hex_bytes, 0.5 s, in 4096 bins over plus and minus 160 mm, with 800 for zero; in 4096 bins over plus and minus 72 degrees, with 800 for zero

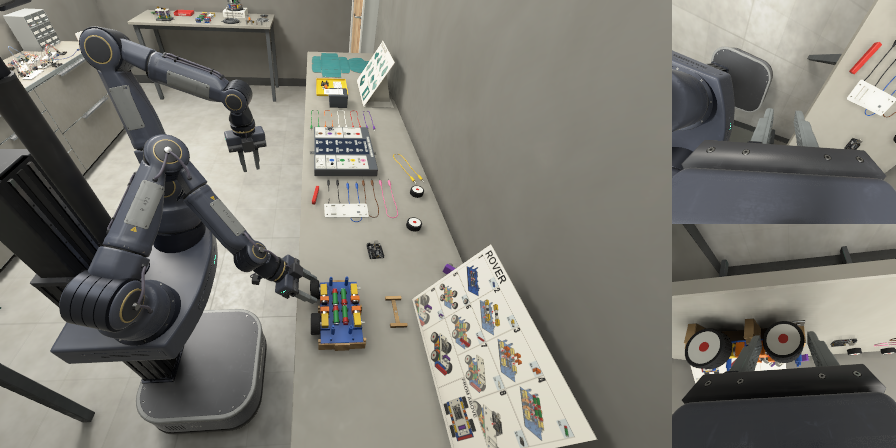R -38 800 512, 71 71 3, -5 0 100, 66. L -248 582 822, 1 100 0, 93 0 38, 30. Base. Camera 853, 3 71 70, 100 -4 0

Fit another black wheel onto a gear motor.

80C7524C280A8D4807663817B3B94979172576989F800800800
